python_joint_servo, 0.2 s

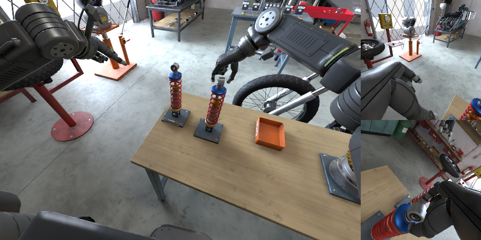R joints 101 17 -96 49 132 -76 -63, 616 -44 312, 0 1 -100, -3 100 1, 25, tips 13 17 104, 13 71 106, 5 36 63, -8 34 55, -18 33 50. L joints 95 76 -73 122 59 -75 112, 538 302 401, 52 -45 -73, -66 -75 0, 43, tips 13 0 104, 13 -75 107, 5 -36 62, -8 -34 55, -18 -33 50. Torso joints 748. Base. Camera 131 17 615, 65 13 -75, 20 -98 0
right.servo_j([1.757, 0.298, -1.669, 0.860, 2.303, -1.329, -1.092])
right.gripper.move(0.025)
right.move_thumb(0.013, 0.017, 0.104)
right.move_index(0.013, 0.071, 0.106)
right.move_middle(0.005, 0.036, 0.063)
right.move_ring(-0.008, 0.034, 0.055)
right.move_little(-0.018, 0.033, 0.050)
left.servo_j([1.662, 1.327, -1.269, 2.138, 1.037, -1.307, 1.947])
left.gripper.move(0.043)
left.move_thumb(0.013, 0.000, 0.104)
left.move_index(0.013, -0.075, 0.107)
left.move_middle(0.005, -0.036, 0.062)
left.move_ring(-0.008, -0.034, 0.055)
left.move_little(-0.018, -0.033, 0.050)
torso.move(0.748)
base.move(0.000, 0.000, 0.000)

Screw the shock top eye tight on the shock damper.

right.servo_j([1.749, 0.278, -1.656, 0.832, 2.308, -1.360, -1.135])
right.gripper.move(0.022)
right.move_thumb(0.013, 0.019, 0.104)
right.move_middle(0.005, 0.036, 0.062)
right.move_ring(-0.008, 0.033, 0.055)
left.servo_j([1.662, 1.326, -1.269, 2.139, 1.036, -1.308, 1.948])
left.move_thumb(0.012, 0.000, 0.104)
left.move_index(0.013, -0.079, 0.105)
left.move_ring(-0.009, -0.034, 0.055)
